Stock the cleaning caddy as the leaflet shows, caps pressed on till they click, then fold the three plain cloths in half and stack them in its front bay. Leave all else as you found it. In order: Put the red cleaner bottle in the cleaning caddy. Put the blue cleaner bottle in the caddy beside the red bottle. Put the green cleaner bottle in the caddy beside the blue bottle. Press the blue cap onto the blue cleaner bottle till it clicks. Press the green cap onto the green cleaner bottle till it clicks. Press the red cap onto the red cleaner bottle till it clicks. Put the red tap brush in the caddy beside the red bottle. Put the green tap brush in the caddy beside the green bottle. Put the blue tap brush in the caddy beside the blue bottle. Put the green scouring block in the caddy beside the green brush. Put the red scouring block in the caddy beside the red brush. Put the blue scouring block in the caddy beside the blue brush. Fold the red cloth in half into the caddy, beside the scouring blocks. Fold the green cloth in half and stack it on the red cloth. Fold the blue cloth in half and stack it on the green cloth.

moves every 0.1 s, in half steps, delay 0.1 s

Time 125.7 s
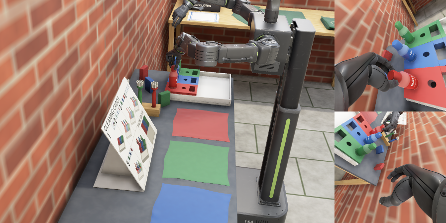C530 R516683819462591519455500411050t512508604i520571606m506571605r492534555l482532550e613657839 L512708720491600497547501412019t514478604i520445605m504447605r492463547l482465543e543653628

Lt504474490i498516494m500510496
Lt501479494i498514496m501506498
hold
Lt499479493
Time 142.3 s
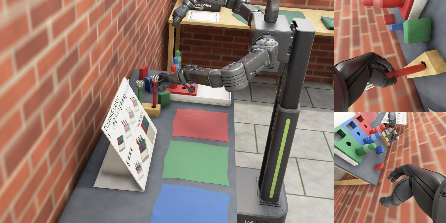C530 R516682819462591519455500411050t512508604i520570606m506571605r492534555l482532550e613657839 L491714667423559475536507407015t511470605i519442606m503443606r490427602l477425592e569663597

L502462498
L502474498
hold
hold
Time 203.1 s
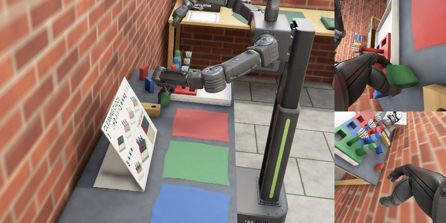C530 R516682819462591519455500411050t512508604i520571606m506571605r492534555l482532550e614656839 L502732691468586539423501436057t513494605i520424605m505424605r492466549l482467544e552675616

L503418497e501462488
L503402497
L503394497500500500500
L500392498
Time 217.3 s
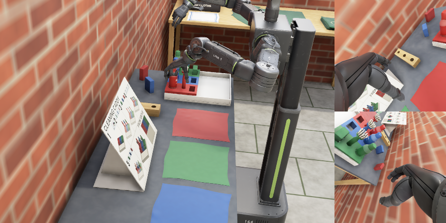C530 R516682818462591519455500411050t512508604i520570606m506571605r492534555l482532550e613656839 L514687640500600500593500462081t512508604i520414605m505414606r491466556l482467550e594656585

R479504473t500489500i499511499m500511500
R462506455t500484499i500516499m500516500
R449508440502498502500t500487499m500513500
R441510430i500507500
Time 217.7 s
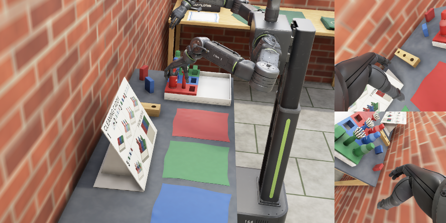C530 R513683814462591519455500411076t512496604i520584605m506583605r492534555l482532550e610656838 L514687640500600500593500462081t512508604i520414605m505414606r491466556l482467550e594656585

R438512426i500502500
R438512426502498502500
R438512426501498504500
R438512426
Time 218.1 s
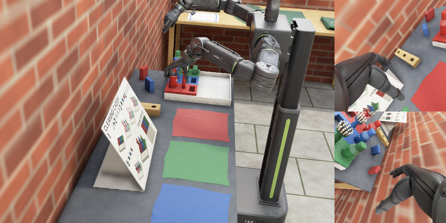C530 R503685803461590519456500410081t512490603i520588605m506588605r492534555l482532550e600657835 L514687640500600500593500462081t512508604i520414605m505414606r491466556l482467550e594656585

R438512427501498504500e430498463
R438512427e431498461
R438510426502498502500e426496454
R438510426502498502500e430500453
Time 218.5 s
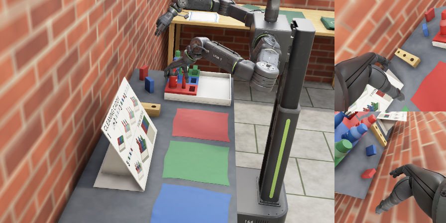C530 R492687792460590519457500410081t512490603i520588605m506588605r492534555l482532550e589657830 L514687640500600500593500462081t512508604i520414605m505414606r491466556l482467550e594656585

R438510426501498504500e428500446
R438514427501498504500
R441522430501498504500
R444536435
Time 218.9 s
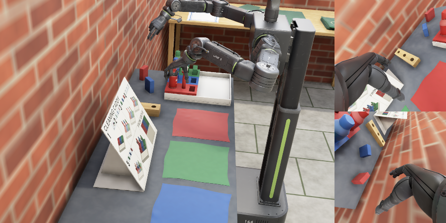C530 R482689780459589520458500409081t512490603i520588605m506588605r492534555l482532550e578657822 L514687640500600500593500462081t512508604i520414605m505414606r491466556l482467550e594656585

R450552445502498502500
R462570457
R474582470
R483592482
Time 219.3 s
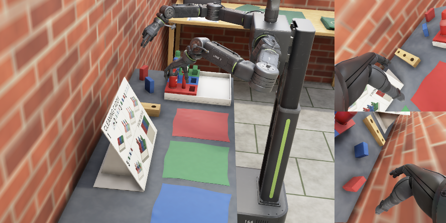C530 R474698771458589520458501409081t512490603i520588605m506588605r492534555l482532550e570660813 L514687639500600500593500462081t512508604i520414605m505414606r491466556l482467550e594656585

R490594490500500502500e486542479
R493590494e492540482
R497584495e495536485
R498568498
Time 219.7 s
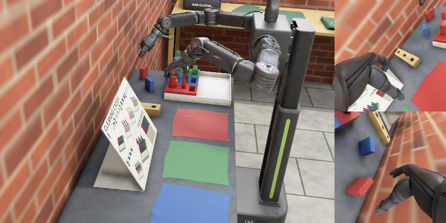C530 R472712769458589520458500409081t512490603i520588605m506588605r492534555l482532550e567666810 L514687639500600500593500462081t512508604i520414605m505414606r491466556l482467550e594656585

R498550498
R500530500
hold
hold
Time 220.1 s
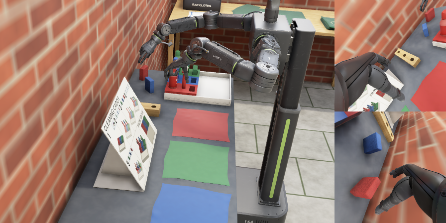C530 R471720768458588520459500409081t512490603i520588605m506588605r492534555l482532550e567671808 L514687639500600500593500462081t512508604i520414605m505414606r491466556l482467550e594656585

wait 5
R503498503
hold
hold
R504506501
R504514501
R504526501
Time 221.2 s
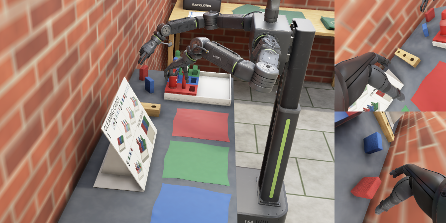C530 R471721769458588520459500409081t512490603i520588605m506588605r492534555l482532550e567671808 L514687639500600500593500462081t512508604i520414605m505414606r491466556l482467550e594656585

R504532501
R504538501
R504540501
R506538501500500502500
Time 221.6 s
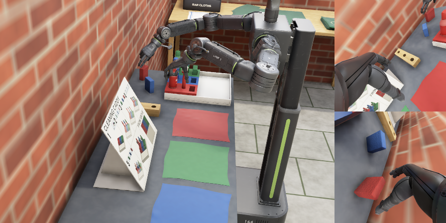C530 R472726769458588520458500409081t512490603i520588605m506588605r492534555l482532550e567674807 L514687639500600500593500462081t512508604i520414605m505414606r491466556l482467550e594656585

R506536501
R506528501
R504520501
R504512501
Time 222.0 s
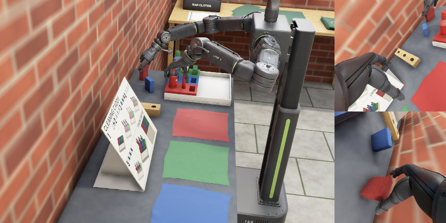C530 R472731769457588519458500409081t512490603i520588605m506588605r492534555l482532550e567677806 L514687639500600500593500462081t512508604i520414605m505414606r491466556l482467550e594656585

hold
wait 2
Rt500506501i500497501m500497500
Rt500508501i500495501m500494500
hold
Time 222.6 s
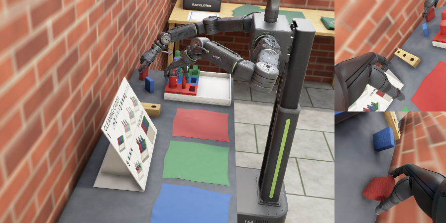C530 R472733769457588519458500409081t512491604i520588605m506588605r492534555l482532550e567678806 L514687639500600500593500462081t512508604i520414605m505414606r491466556l482467550e594656585

Rt500505500i500497500m500494500
Rt500504500i500497499m500495500
Rt500504500i500497500m500495500
Rt500505500i500496500m500495500
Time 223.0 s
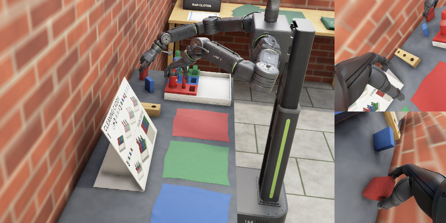C530 R472733769457588519458500409069t512500605i520582606m506581605r492534555l482532550e567678806 L514687639500600500593500462081t512508604i520414605m505414606r491466556l482467550e594656585

Rt500505500i500495500m500495500
Rt500505500m500495500
Rt500499500i500496500m500499500
Rt500501500i500501500
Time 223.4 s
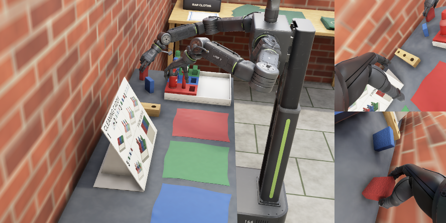C530 R472733769457588519458500409060t512504604i520576605m506576605r492534555l482532550e567678806 L514687639500600500593500462081t512508604i520414605m505414606r491466556l482467550e594656585

Rt500507500i500498500m500497500r500500499
Rt501514500i500495501m500494500r500500497l500500498
Rt501517499i499492500m500492499
Rl501500498
Ri499492500m499491499r500500498l501501498
Rr500500498
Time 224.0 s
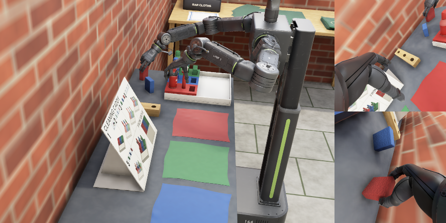C530 R472733769457588520458500409057t513506605i520576605m506575605r492534552l483533547e567678806 L514687639500600500593500462081t512508604i520414605m505414606r491466556l482467550e594656585

Ri500492500r500500498l500500498
Rr500500498l500500498
hold
Rt500516499r500500498l500500498
R502496500
R502482500
R502462500m500492499r500501499l500501499
